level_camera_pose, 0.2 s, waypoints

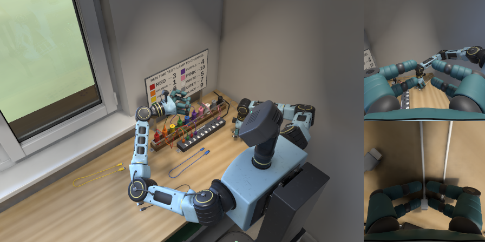R 316 1302 1203, 0 100 0, -26 0 -97, 6, tips 18 -11 108, 19 11 108, -19 14 108, -19 -14 108. L 24 857 1009, 90 -3 44, 44 0 -90, 23, tips 19 19 109, 19 -20 109, -19 -19 109, -19 20 109. Base. Camera 1294, -1 70 71, 100 2 0
R579826551500600500474500403006t500500500i500500500m500500500r500500500 L506714502590497544544500410023t500500500i500500500m500500500r500500500 B500500500

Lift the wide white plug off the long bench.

R579827551500600500474500404000t500504501i500496501m500501501r500499501 L506714503590497544544500410022
